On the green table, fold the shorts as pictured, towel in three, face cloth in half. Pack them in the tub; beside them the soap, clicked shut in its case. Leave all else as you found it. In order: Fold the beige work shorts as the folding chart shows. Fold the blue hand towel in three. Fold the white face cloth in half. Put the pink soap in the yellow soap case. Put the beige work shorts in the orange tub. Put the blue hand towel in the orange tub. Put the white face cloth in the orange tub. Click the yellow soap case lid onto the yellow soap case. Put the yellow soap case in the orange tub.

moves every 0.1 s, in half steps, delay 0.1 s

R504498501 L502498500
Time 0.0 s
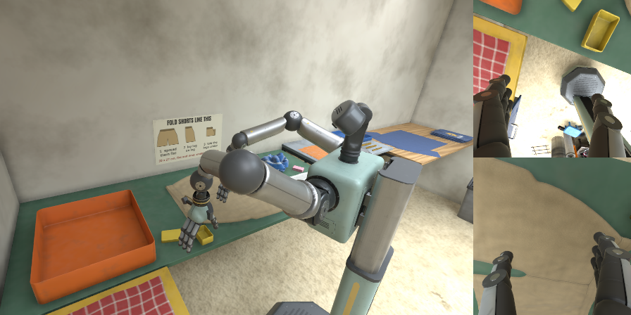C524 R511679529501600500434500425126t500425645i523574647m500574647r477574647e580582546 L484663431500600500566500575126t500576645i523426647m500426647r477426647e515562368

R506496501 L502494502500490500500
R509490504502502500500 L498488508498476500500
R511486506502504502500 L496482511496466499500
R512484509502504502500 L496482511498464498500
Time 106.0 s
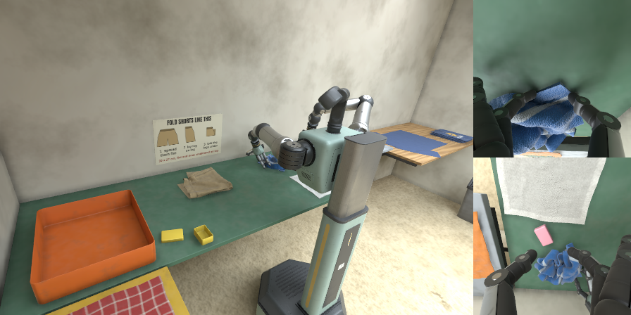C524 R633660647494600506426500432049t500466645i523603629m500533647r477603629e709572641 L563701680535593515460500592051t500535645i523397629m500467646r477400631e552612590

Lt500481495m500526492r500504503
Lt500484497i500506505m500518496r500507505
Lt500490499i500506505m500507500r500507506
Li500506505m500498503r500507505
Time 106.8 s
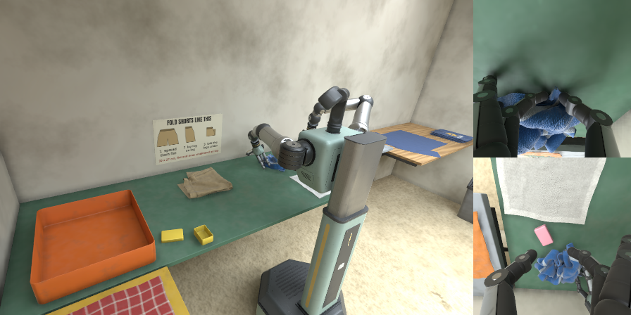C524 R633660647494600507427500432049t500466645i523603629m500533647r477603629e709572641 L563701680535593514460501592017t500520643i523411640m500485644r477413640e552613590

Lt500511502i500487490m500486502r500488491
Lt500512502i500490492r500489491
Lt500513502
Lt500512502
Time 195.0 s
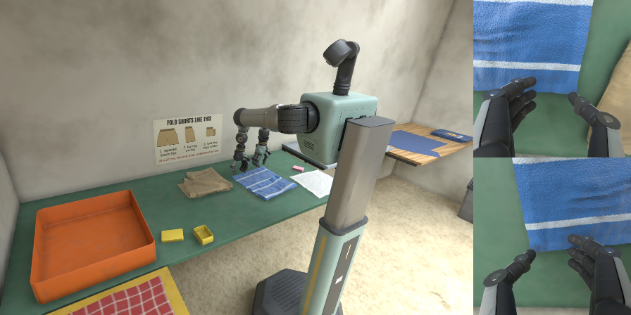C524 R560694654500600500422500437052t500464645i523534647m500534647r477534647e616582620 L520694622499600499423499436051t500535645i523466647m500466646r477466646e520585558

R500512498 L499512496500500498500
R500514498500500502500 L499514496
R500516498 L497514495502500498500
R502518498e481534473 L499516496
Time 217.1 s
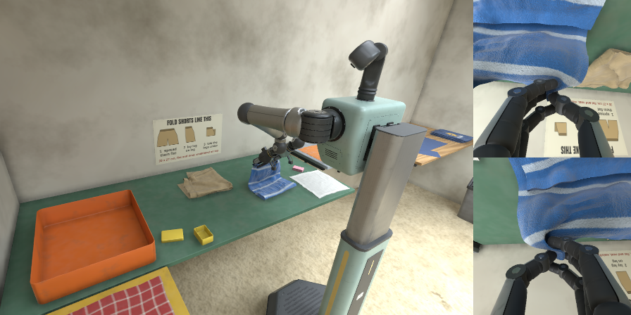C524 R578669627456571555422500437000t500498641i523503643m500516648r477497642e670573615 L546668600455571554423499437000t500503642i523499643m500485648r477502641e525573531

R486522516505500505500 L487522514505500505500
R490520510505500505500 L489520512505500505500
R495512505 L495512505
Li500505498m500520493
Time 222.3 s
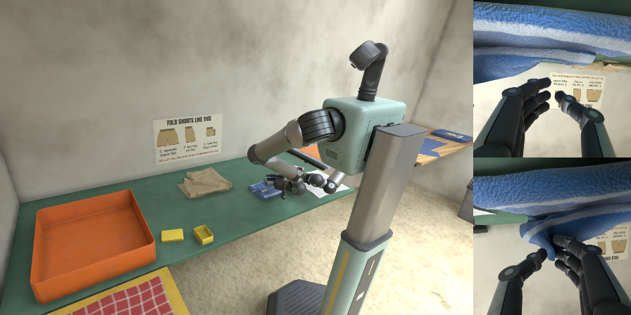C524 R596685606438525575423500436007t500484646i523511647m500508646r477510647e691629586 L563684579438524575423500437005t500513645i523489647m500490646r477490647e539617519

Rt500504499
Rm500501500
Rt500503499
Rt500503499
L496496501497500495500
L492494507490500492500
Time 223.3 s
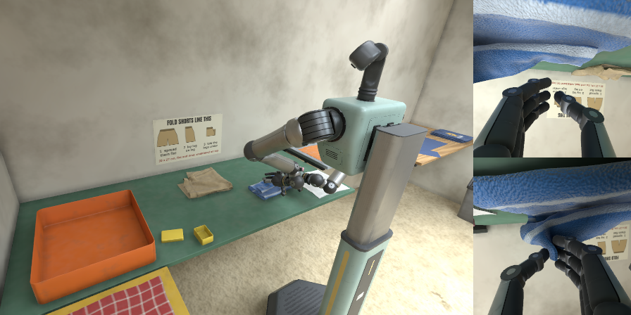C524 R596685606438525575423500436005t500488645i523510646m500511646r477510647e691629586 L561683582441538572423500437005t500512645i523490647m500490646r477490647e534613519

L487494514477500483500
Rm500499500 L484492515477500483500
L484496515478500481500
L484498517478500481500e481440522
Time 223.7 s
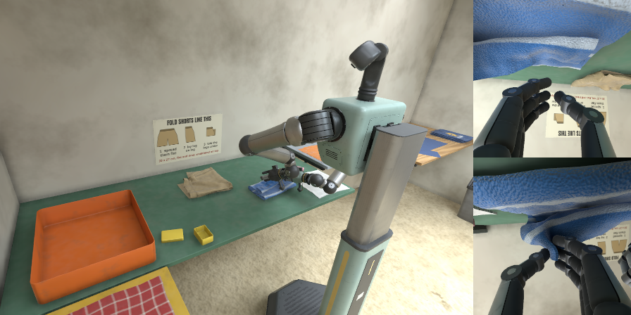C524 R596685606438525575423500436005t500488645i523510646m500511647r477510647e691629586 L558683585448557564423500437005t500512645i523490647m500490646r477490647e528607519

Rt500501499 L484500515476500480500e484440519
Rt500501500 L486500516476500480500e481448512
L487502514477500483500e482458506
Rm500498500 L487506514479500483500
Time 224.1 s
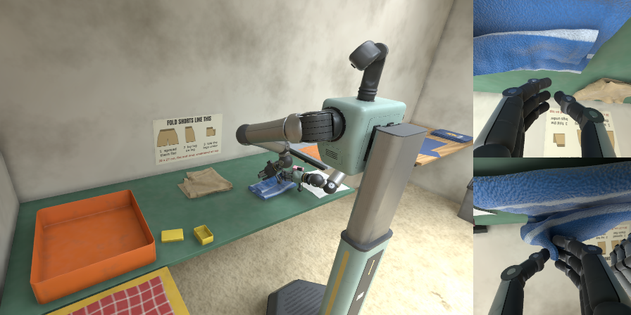C524 R596685606438525575423500436005t500488645i523510646m500511647r477510647e691629586 L555683589457574552423500437005t500512645i523490647m500490646r477490647e524595523

L487506512481500484500
L490506510481500484500
L492508509483500486500
Rt500501499 L492508509484500488500
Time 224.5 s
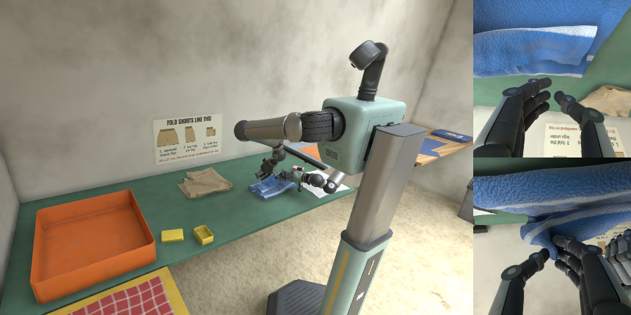C524 R596685606438525575423500436005t500488645i523510646m500511647r477510647e691629586 L552685592467585541423500437005t500512645i523490647m500490646r477490647e522591523

L492508509488500489500
L494508507490500492500
Rm500498499 L498512502495500495500
L500516498
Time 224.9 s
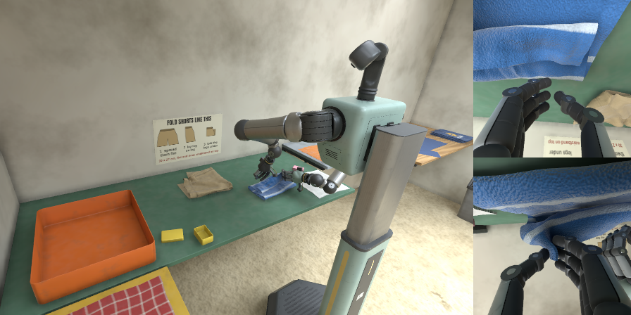C524 R596685606438525575423500436005t500488645i523510646m500511647r477510647e691629586 L551688593473590533423500437005t500512645i523490647m500490646r477490647e522590523

L499520496
L500524498
L500524498500500500500
L501518496
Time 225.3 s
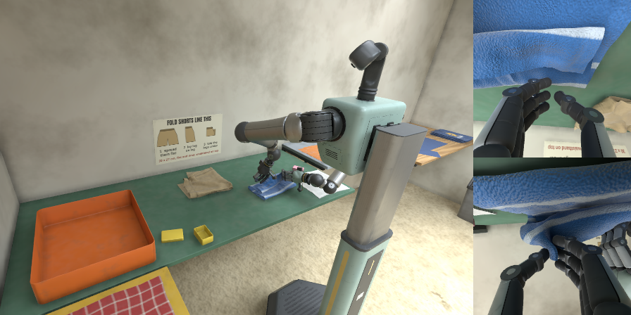C524 R596685606438525575423500436005t500488645i523510646m500510647r477510647e691629586 L551693593473591533423500437005t500512645i523490647m500490646r477490647e523592523

L506508489
Rm500499499 L514502481
L520500476e500500500
L520498472e502500502
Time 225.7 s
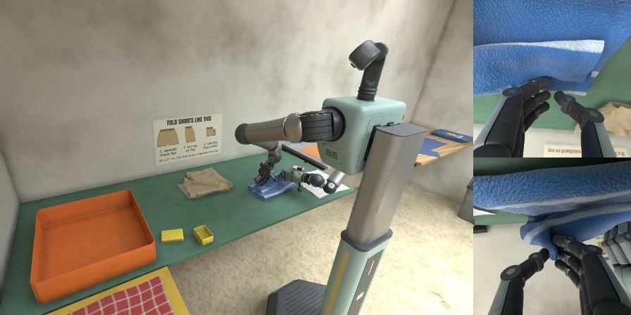C524 R596685606438525575423500436005t500488645i523510646m500510647r477510647e691629586 L553695591473591533423500437005t500512645i523490647m500490646r477490647e523594522

L525496471
L526498467
L526496467
L526496467
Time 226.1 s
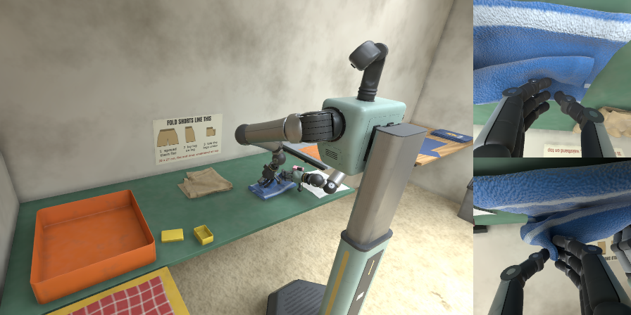C524 R596685606438525575423500436005t500488645i523510646m500511646r477510647e691629586 L558695584473591533423500437005t500512645i523490647m500490646r477490647e523595522

Rm500498500 L528494467
L528494467
Rt500501500 L525494471
L522494472
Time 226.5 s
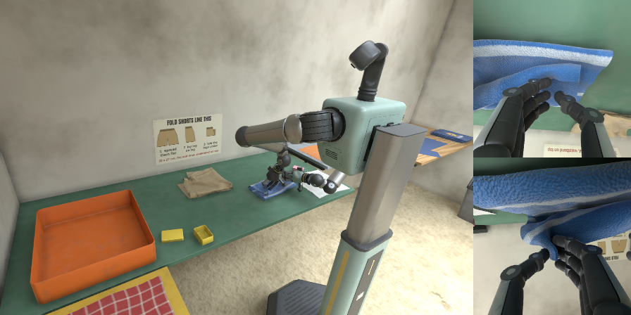C524 R596685606438525575423500436005t500488645i523510646m500511647r477510647e691629586 L564694578473591533423500437005t500512645i523490647m500490646r477490647e524597521

L520492476
L517492477e505500505
L514494481e505498505
L511496486
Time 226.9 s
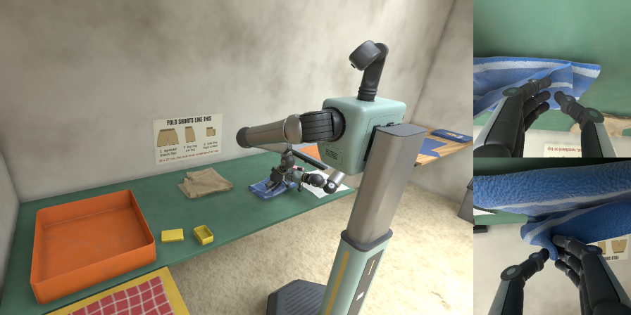C524 R596685606438525575423500436005t500488645i523510646m500511647r477510647e691629586 L568693573473591533423500437005t500512645i523490647m500490646r477490647e525598522

Rm500498499 L508496491
L503498495
hold
hold
L500498498
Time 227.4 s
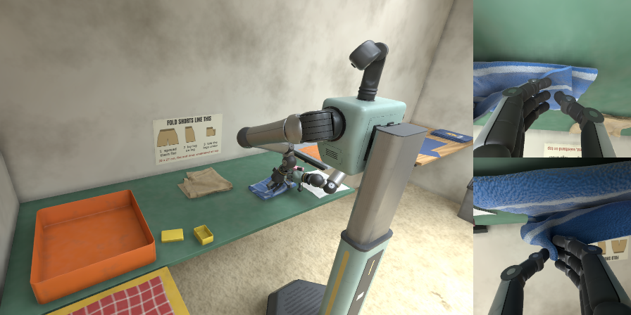C524 R596685606438525575423500436005t500488645i523510646m500510647r477510647e691629586 L569692571473591532423500437005t500512645i523490647m500490646r477490647e526599522

Rt500498499i500504500m500502499r500504500
R505498497t500493499i500507500m500507499r500507500e509504496
R507498495t500488499i500510500m500512499r500510500e516506491
R509498496t500490500m500510500e516504491
R507498497t500494501m500506501e514504493
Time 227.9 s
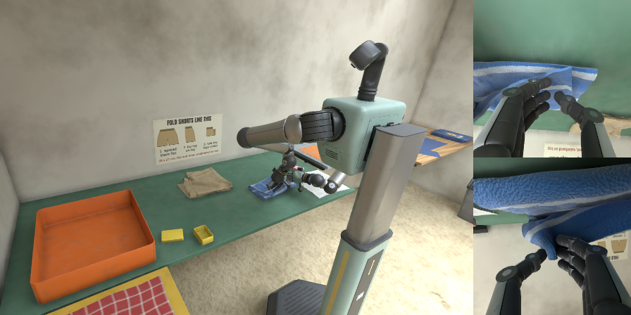C524 R597685605438525575423500436019t500481644i523517646m500518646r477517647e692630585 L569692571473591532423500436005t500512645i523490647m500490646r477490647e526599522

R507498497498500500500e514504493
R507500495m500500501e516504493
R507498497e514502493
R505500497500500498500e517506485
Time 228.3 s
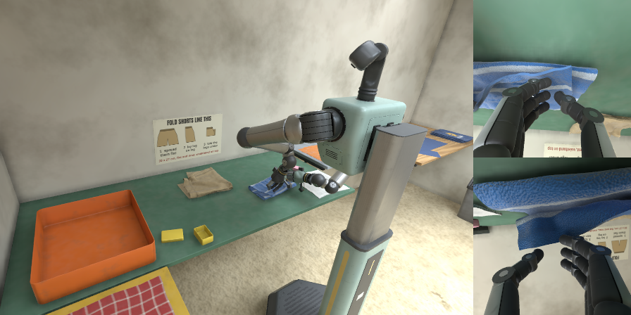C524 R598685605438526575423500436027t500477645i523520646m500522647r477521647e696631583 L569692571473591532423500436005t500512645i523490647m500490646r477490647e526599522

R503498497e526514473
Re535518462
Re534520456
Re530518455
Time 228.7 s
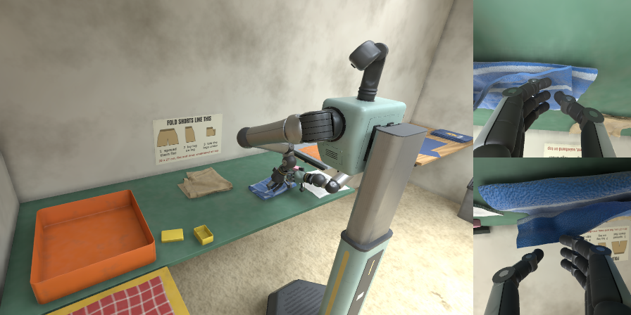C524 R599685605439526575423500436027t500477645i523520646m500521647r477521647e702633577 L569692571473591532423500437005t500512645i523490647m500490646r477490647e526599522

Re528518455
Re525518452
Re523518450
Re520516447
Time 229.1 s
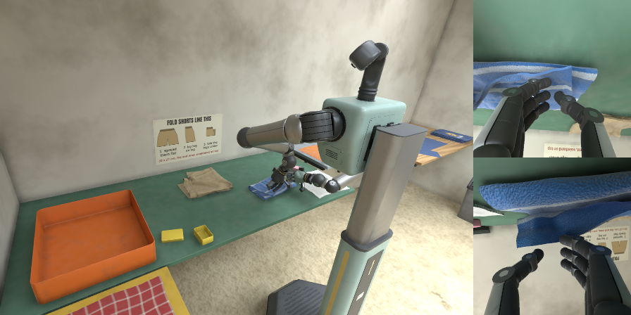C524 R599685605439526575423500437027t500477645i523520646m500521647r477521647e708637567 L569692571473591532423500436005t500512645i523490647m500490646r477490647e526599522

Re518516445
Re514516444
R500500498e510516443
R502498498t500498500i500502500m500502500r500502500e507512446
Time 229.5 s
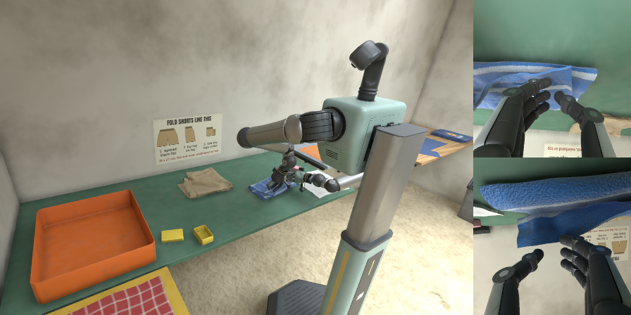C524 R599685605439526575423500436027t500477645i523520646m500521647r477521647e712641555 L569692571473591532423500436005t500512645i523490647m500490646r477490647e526599522

R505498495498500500500e507506469
R506496491497500497500e508500491
R508496491495500495500
R510494490491500494500
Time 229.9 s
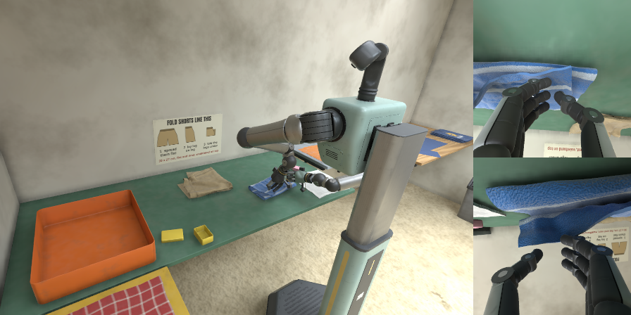C524 R600685604439528574423500436030t500475645i523522646m500523647r477523647e714642548 L569692571473591532423500436005t500512645i523490647m500490646r477490647e526599522

R510494490490500492500
R510492490488500489500
R510490490486500489500
R510488490483500486500
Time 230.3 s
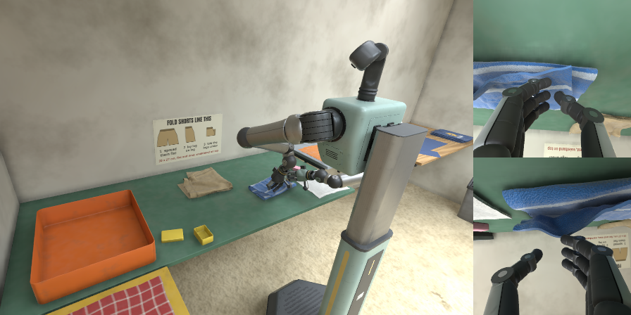C524 R602684602441539571423500436030t500475645i523522646m500523647r477523647e717641548 L569692571473591532423500436005t500512645i523490647m500490646r477490647e526599522

R508486491481500484500
R508484493478500481500
R507484495476500480500
R507482497474500478500
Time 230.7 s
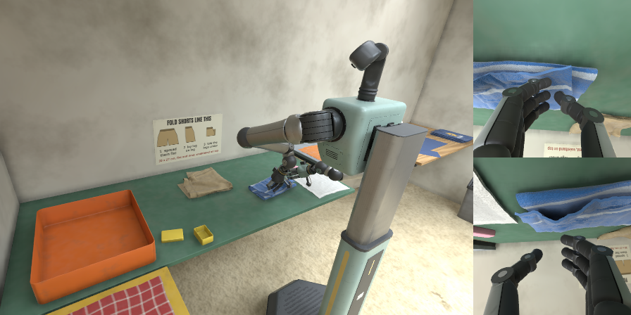C524 R604682601447556564423500436030t500475645i523522646m500523647r477523647e719639551 L569692571473591532423500436005t500512645i523490647m500490646r477490647e526599522

R505480497472500478500
R502480498470500477500e480510498
R502480498471500475500e454538439
R504480499472500476500e413558391
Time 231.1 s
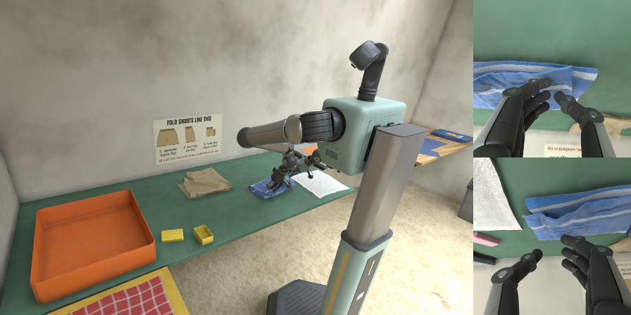C524 R605678601458576550423500436030t500475645i523522646m500523647r477523647e717639554 L569692572473591532423500436005t500512645i523490647m500490646r477490647e526599522

R506484499474500476500
R504486501474500478500
R502486502476500480500
R500486502479500483500
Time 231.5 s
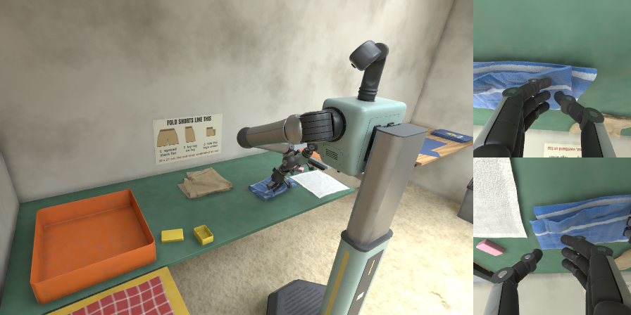C524 R606675601472590533423499437030t500475645i523522646m500523647r477523647e695650533 L569692571473591533423500437005t500512645i523490647m500490646r477490647e526599522

R500490502488500489500
hold
hold
hold
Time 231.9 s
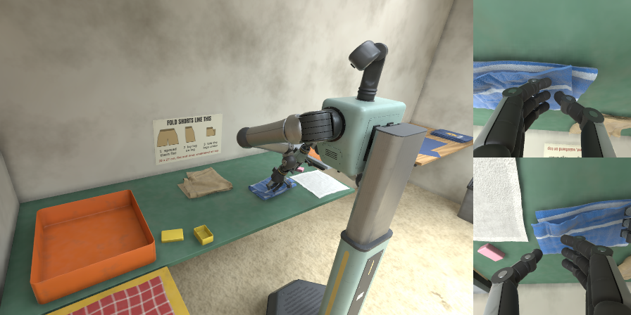C524 R606674601478594526423500437030t500475645i523522646m500523647r477523647e683651531 L569692572473591532423500436005t500512645i523490647m500490646r477490647e526599522

R504506501505500503500t500502500i500499501m500498500r500498500 L500498500
R507514504509500506500t500506500i500496500m500494500r500494500 L498498502
R514520503510500508500i500495500 L497498503
R516522503512500511500t500506500i500494500m500494500r500494500 L497498503
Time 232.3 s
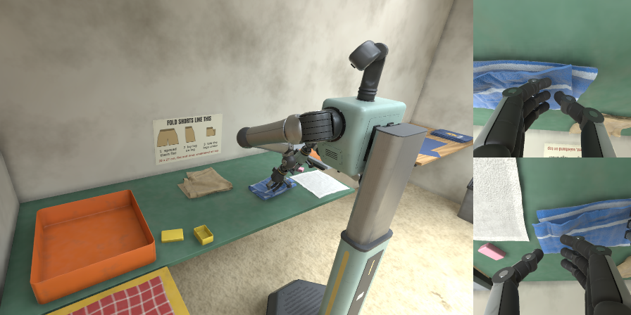C524 R607676602476592530423500437025t500478645i523521647m500520647r477520647e687651531 L568692572473591532423500437005t500512645i523490647m500490646r477490647e525599522

R516526503514500511500t500506500i500495500m500495500r500495500 L497500503
R513530505514500511500t500503499i500499499m500498499r500498499 L497502503
R515532505512500511500t500510496i500495498m500494498r500494498e553488499 L498502502
R513534505512500511500t500502500i500499500m500499500r500499500e549486498 L498504502
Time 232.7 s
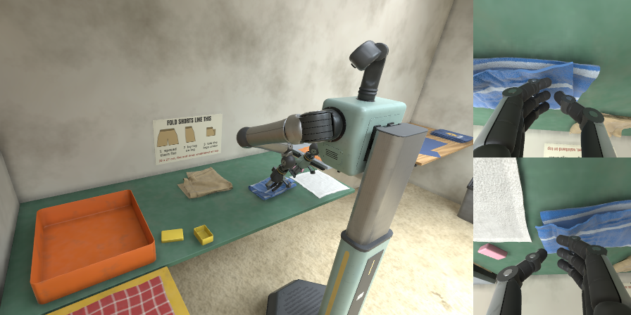C524 R610682603469587538423500437014t500483645i523516646m500515646r477515646e699649530 L568693573473591532423500436005t500512645i523490647m500490646r477490647e525598522

R511534504512500509500t500507498i500496499m500496499r500496499 L496506501
R512534503510500508500t500509496i500495498m500495498r500495498 L498508502
R510534502509500508500t500497501i500500501m500501501r500501501 L498508500
R508532502509500508500t500495502r500503501 L500510500
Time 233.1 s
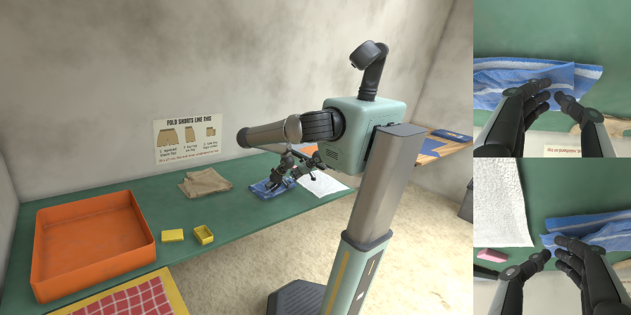C524 R612690605463581545423500437002t500491642i523511645m500510645r477510645e710646531 L567694574473591532423500436005t500512645i523490647m500490646r477490647e525599521

R506528501507500506500 L500510500
R504526499505500503500 L500510498
R504524499505500503500 L498508498
R504518499 L498506498
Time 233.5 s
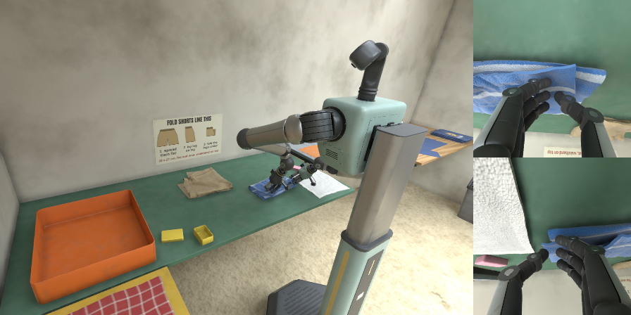C524 R613696605460578549423500437011t500485645i523514647m500514647r477514646e713644531 L567697574473591532423500437005t500512645i523490647m500490646r477490647e525600521

R502510498 L500504498
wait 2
Li500499500
hold
L497498495
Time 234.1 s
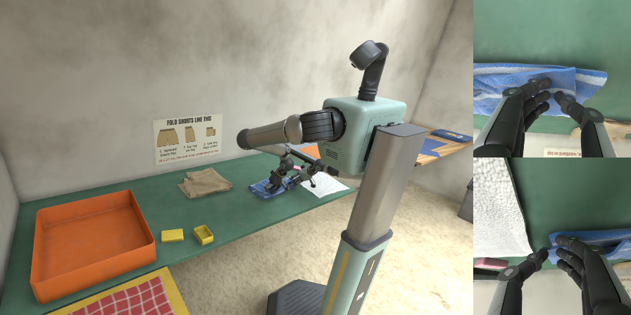C524 R614698605459577550423500437011t500485645i523514647m500514647r477514646e714644530 L567698574473591533423500437005t500512645i523490647m500490646r477490647e525600521

L493498494
L490500492
L488500489
L488500489
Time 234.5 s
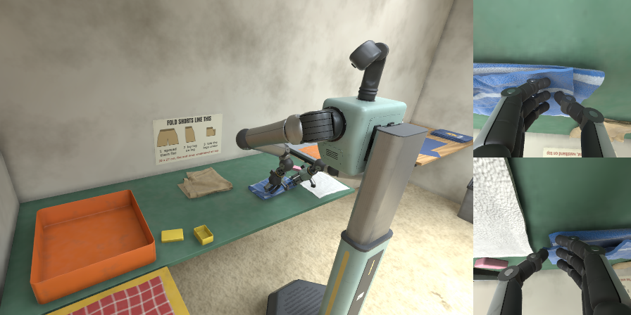C524 R614698605459577550423500437011t500485645i523514647m500514647r477514646e714644530 L566697573473591533423500437005t500512645i523488647m500490646r477490647e524600520

L488500489i500502499
L486500489i500503499
L484500488i500504499
L484500488
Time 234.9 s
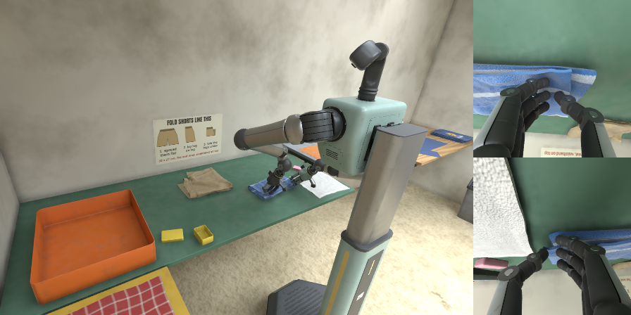C524 R614698605459577550423500437011t500485645i523514647m500514647r477514646e714644530 L563697571473591533423500437005t500512645i523487647m500490646r477490647e522599517

L486500487i500505499
L488500487e489492494
L490500490
L490500492
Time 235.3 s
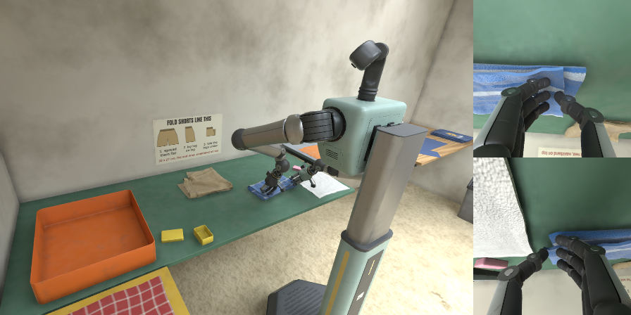C524 R614698605459577550423500437011t500485645i523514647m500514647r477514646e714644530 L560697569473591533423500436005t500512645i523488647m500490646r477490647e519598515

L491500494i500505498
L493500494
hold
Li500504499
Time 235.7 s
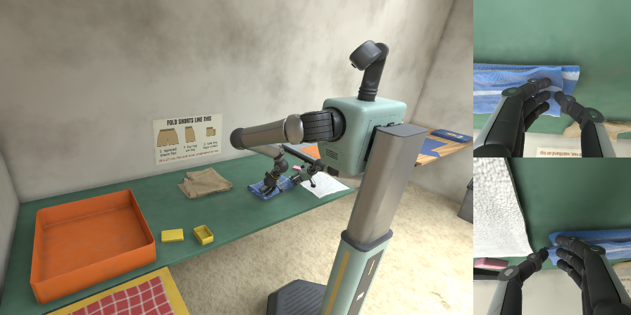C524 R614698605459577550423500437011t500485645i523514647m500514647r477514646e714644530 L558697568473591533423500436005t500512645i523490646m500490646r477490647e518597514

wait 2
Ri500499500 L498500498i500502500
L495500495
L492500490
L488500489
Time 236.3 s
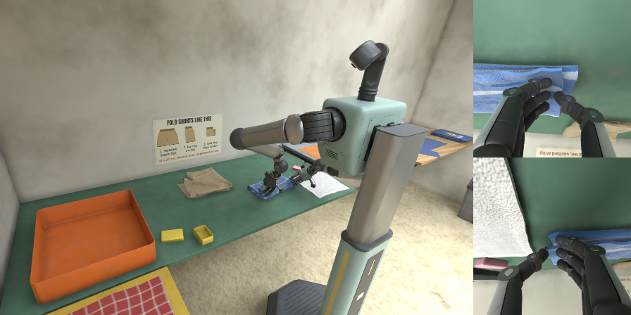C524 R614698605459577549423500437011t500485645i523514647m500514647r477514646e714644530 L558698567473591533423500436005t500512645i523490647m500490646r477490647e517597513

L488500489i500502499
L488500489
L490500490
L491500492
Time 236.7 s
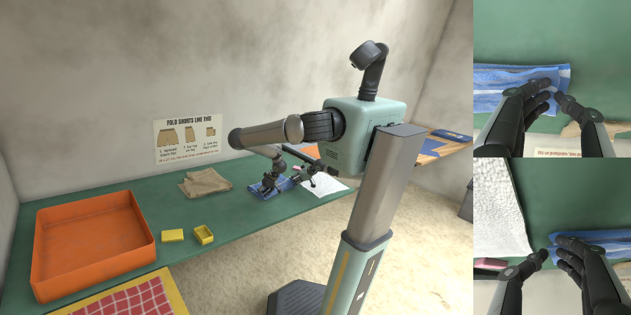C524 R614698605459577550423500437011t500485645i523514647m500514647r477514646e714644530 L555697565473591533423500437005t500512645i523489647m500490646r477490647e515597511

L495500495
hold
hold
R500494498t500498500i500501500m500502500r500502500 L500492498t500502500i500502498m500497500r500498500
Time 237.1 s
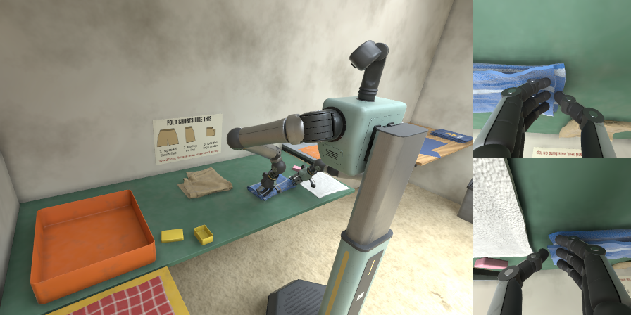C524 R614698605459577550423500437011t500485645i523514647m500514647r477514646e714644530 L554697565473591533423500436005t500512645i523488647m500490646r477490647e514596510

R500484498498500498500 L500484498498500500500
R501476496t500495500i500505500m500505500r500505500 L502476498498500498500t500505500i500497499m500494500r500494500
R501470496497500497500t500498500i500502500m500501500r500501500 L504472499498500498500t500502500i500497500m500498500r500498500
R501466494495500495500t500496500i500504500m500504500r500504500 L506468499497502497500t500505500i500493501m500496500r500495500
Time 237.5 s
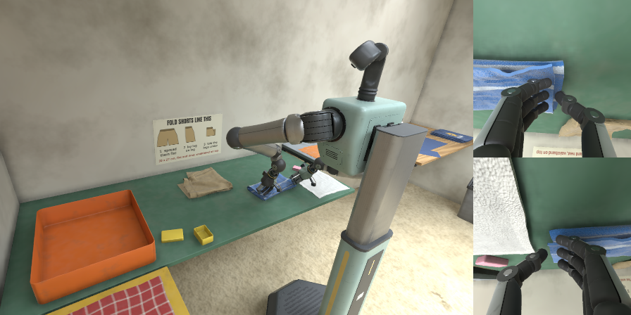C524 R614695605460578549423500437015t500483645i523515647m500516647r477516646e714644531 L554695564474591532423500436010t500514645i523490645m500487646r477488647e514595510

R501462494495500495500t500498500i500501500m500501500r500501500 L508466500495502497500t500502500i500496501m500499500r500498500e499478512
R502462490495502495500t500495500i500504500m500505500r500505500 L508464500495500497500t500505500i500494501m500495500r500495500e501478515
R503462488493502494500t500499500i500501500m500501500r500501500 L513462499493500494500t500502500i500498500m500498500r500498500e499476514
R503460484491502494500t500496500i500504500m500504500r500504500 L517460497491502494500t500505500i500495500m500495500r500495500e501464523
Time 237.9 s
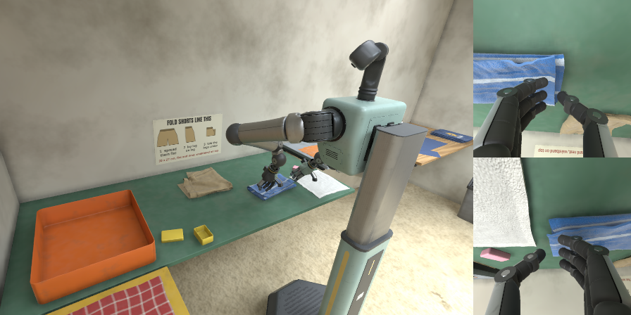C524 R614688604463581546422500437022t500480645i523519647m500519647r477519646e713644531 L556688564477593529422500437016t500518645i523484646m500484646r477484647e513591511

R501458484491502494500t500499500i500502500m500501500r500501500 L519460498491502494500t500502500i500498500m500498500r500498500e504452529
R502460482491502492500t500495500i500505500m500505500r500504500 L521462498491502494500t500505500i500495500m500496500r500496500e505444532
R502460480490502492500t500499500i500501500m500501500r500501500 L521462498490502492500t500502500i500498500m500498500r500499500e510444529
R502462480490502492500t500496500i500504500m500504500r500504500 L523462499490502492500t500505500i500495500m500495500r500496500e509448524
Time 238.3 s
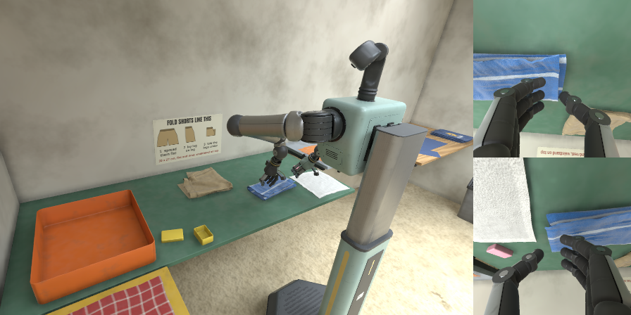C524 R615679601468585541421500438027t500477645i523522647m500522647r477522647e708646529 L560679564482595524421500438024t500521645i523480646m500480646r477480647e514581517

R500464480490502492500t500499500i500501500m500501499r500501500 L523466499490502492500t500502500i500498500m500498500r500498500e513446525
R502468480490502492500t500495500i500504500m500504499r500504500 L525470499489502494500t500505500i500496500m500496500r500495500e513452525
R502470480490504492500t500499500i500501500m500501500r500501500 L523470499489502494500t500502500i500499500m500499500r500498500e512454521
R502474482491504494500t500496500i500504500m500504500r500504500 L521474498491502494500t500505500i500496500m500496500r500495500e509466514
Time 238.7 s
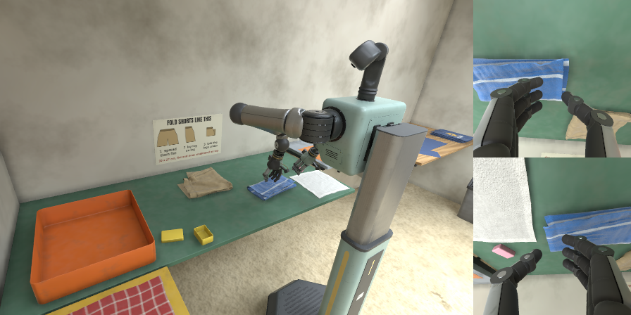C524 R615671596474591534420500439035t500473645i523525647m500525646r477525647e699649528 L566671564488598515420500440032t500526645i523476646m500476646r477476647e517568523

R503480484493502494500t500493500i500506500m500507500r500507500 L519480498493502494500t500507500i500493500m500493500r500493500
R500486490t500490500i500510500m500510500r500510500 L513488499t500510500i500490500m500490500r500490500
Rt500488500i500511500m500511500r500511500 Lt500512500i500488500m500488500r500489500
Rt500488500i500512500m500512500r500512500 Lt500512500i500488500m500488500r500488500
